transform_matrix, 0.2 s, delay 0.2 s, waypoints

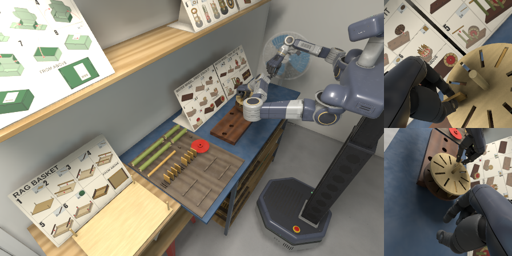R 491 -294 208, 0 1 -100, 24 97 1, 5, tips 16 32 125, 16 61 125, 7 44 74, -10 40 66, -21 40 60. L 566 -14 142, 8 -2 -100, -96 26 -8, 0, tips 15 -37 124, 17 -54 126, 6 -44 68, -9 -41 61, -21 -40 55. Base. Camera 58 1134 990, 47 -57 -67, -78 -62 -2
right matrix: -0.971 0.238 0.000 0.491 0.238 0.971 0.007 -0.294 0.001 0.006 -1.000 0.208; gripper: 0.005; thumb: 0.016 0.032 0.125; index: 0.016 0.061 0.125; middle: 0.007 0.044 0.074; ring: -0.010 0.040 0.066; little: -0.021 0.040 0.060
left matrix: -0.263 -0.961 0.080 0.566 -0.965 0.262 -0.019 -0.014 -0.003 -0.082 -0.997 0.142; gripper: 0.000; thumb: 0.015 -0.037 0.124; index: 0.017 -0.054 0.126; middle: 0.006 -0.044 0.068; ring: -0.009 -0.041 0.061; little: -0.021 -0.040 0.055
base: 0.000 0.000 0.000

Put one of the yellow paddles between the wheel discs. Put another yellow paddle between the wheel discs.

right matrix: -0.972 0.237 -0.002 0.491 0.237 0.972 0.001 -0.294 0.002 0.001 -1.000 0.208; gripper: 0.006; index: 0.015 0.062 0.125; ring: -0.010 0.040 0.065
left matrix: -0.263 -0.962 0.075 0.567 -0.965 0.261 -0.032 -0.015 0.011 -0.081 -0.997 0.140; thumb: 0.016 -0.042 0.123; index: 0.017 -0.049 0.124; middle: 0.006 -0.044 0.070; ring: -0.010 -0.040 0.062; little: -0.021 -0.040 0.054
base: 0.000 -0.001 0.000
